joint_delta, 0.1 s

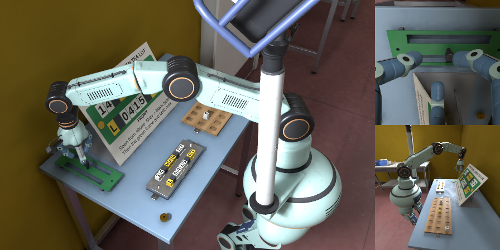R joints -47 54 45 -6 76 65, 458 487 138, 0 -1 -100, 95 -30 0, 41, tips 0 -29 147, 24 14 146, -25 14 147. Torso joints 283. Base. Camera -329 809 1049, 48 -52 -71, -74 -68 0

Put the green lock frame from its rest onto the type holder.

R500515469500511503501i500500500m500500500
